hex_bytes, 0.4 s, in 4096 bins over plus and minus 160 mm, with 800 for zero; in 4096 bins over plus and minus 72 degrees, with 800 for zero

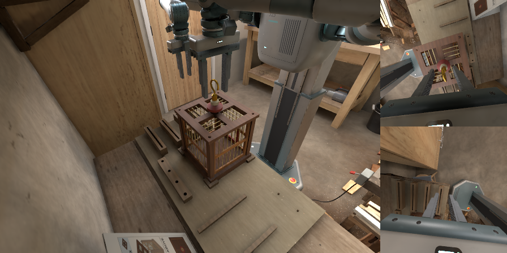R -57 376 836, 0 100 0, 84 0 55, 32. L 52 290 504, 0 100 0, -91 0 -42, 60. Base. Camera 623, -6 65 76, 100 9 0

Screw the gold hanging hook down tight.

806800802800800800BF19967A880C8028027F286F800800800
